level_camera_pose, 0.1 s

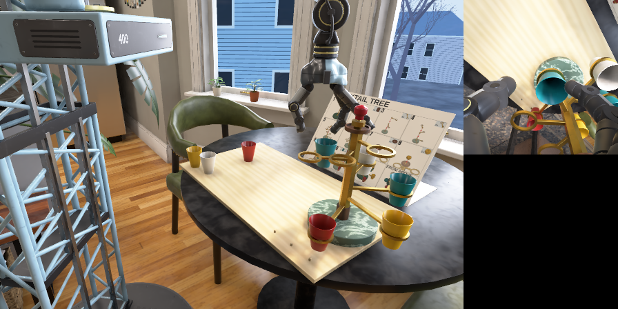R 235 262 776, 1 100 -3, 99 -1 -13, 67, tips 0 -46 176, 30 125 157, 0 44 178, -30 125 157. Base. Camera 513, 0 41 91, 100 1 0
R559565444501600497599499487067t500500500i500500500m500500500r500500500 B500500500

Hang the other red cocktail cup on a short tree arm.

R553568455500600497599500489067i500499501m500501500
